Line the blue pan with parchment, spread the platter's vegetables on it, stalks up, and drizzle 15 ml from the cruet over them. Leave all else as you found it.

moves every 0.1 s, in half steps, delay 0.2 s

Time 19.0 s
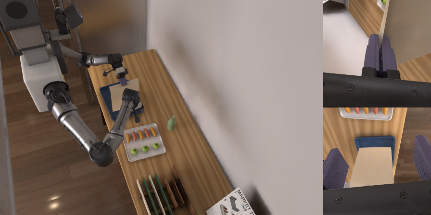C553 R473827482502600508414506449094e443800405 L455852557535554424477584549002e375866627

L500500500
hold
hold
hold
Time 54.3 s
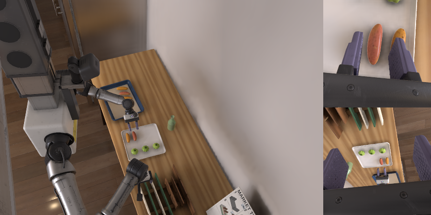C553 R487827382504600507404506472094e439800315 L472912507524560423404500471039e382871565

L500500502
hold
L502504498
L503522492500502500500
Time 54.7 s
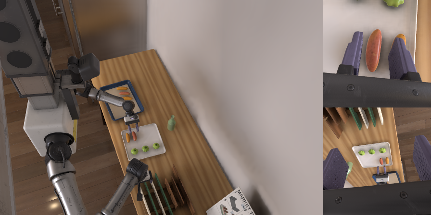C553 R487827383504600507404506472094e439800315 L472913505523560423404500471039e383872563

L504542484500502500489
L507548481500502500500
L506544483
L503524492
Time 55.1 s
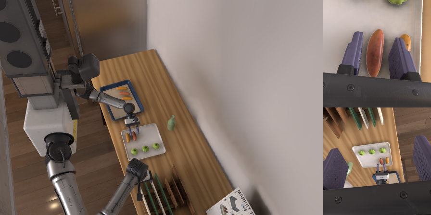C553 R487827383504600507404506472094e439800315 L473920503522560423404500472039e386875559

L500508498
hold
L500500500500502500472
hold
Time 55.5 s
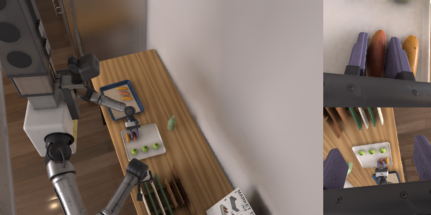C553 R487827383504600507404506472094e439800315 L473923502522560423404500472028e386875557

hold
hold
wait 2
L500470502
L499442506500498500500
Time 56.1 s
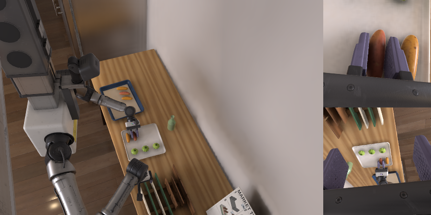C553 R487827383504600507404506472094e439800315 L474923502522560423404500473024e387875557

L497436522500492500500
L495448540500486500500
L493468550500476500500
L495486554500466500500
